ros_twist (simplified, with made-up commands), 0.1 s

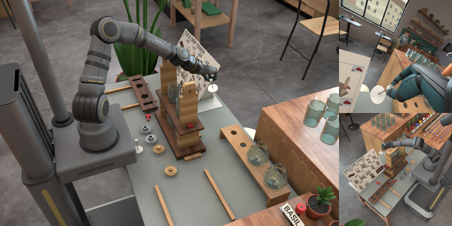R 594 144 252, 32 20 -93, 84 -52 18, 3, tips 13 27 104, 14 48 105, 5 37 53. Base. Camera 72 -788 1011, 24 70 -67, 94 -34 -3

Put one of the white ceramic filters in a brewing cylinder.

twist: {linear: {x: -0.164, y: 0.052, z: 0.157}, angular: {x: -0.18, y: 0.35, z: 0.03}}
gripper: {position: 0.000}
thumb: {thumb_x: 0.000, thumb_y: 0.000, thumb_z: 0.000}
index: {index_x: 0.000, index_y: 0.000, index_z: 0.000}
middle: {middle_x: 0.000, middle_y: 0.000, middle_z: 0.000}
cmd_vel: {linear: {x: 0.000, y: 0.000}, angular: {z: 0.00}}
